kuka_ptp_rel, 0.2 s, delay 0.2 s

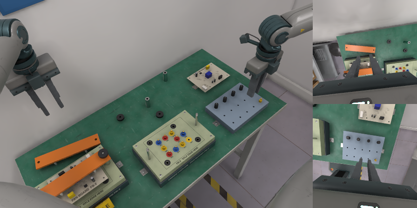R joints 116 61 -120 133 -86 76 -115, 442 -303 125, 0 1 -100, 7 -100 -1, 20. L joints 111 41 -103 76 105 -94 38, 697 334 260, 0 0 -100, 6 -100 0, 35. Torso joints 659. Base. Camera 106 295 819, 56 -31 -77, -56 -83 -7

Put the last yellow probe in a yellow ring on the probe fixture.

R: PTP_REL {A1 -4.74, A2 0.97, A3 1.00, A4 -0.86, A5 -3.56, A6 -1.32, A7 -0.63}
L: PTP_REL {A1 0.03, A2 -0.05, A3 0.01, A4 -0.09, A5 0.03, A6 -0.06, A7 -0.04}
